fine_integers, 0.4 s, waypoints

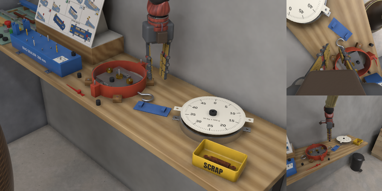R 681 -250 102, -1 1 -100, -79 61 1, 33. Camera -236 -845 723, 68 48 -55, 58 -82 0
68149,-24956,10198,13909,-28117,-139,3320

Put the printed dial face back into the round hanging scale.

66321,-40063,10134,7409,-30467,-57,3320
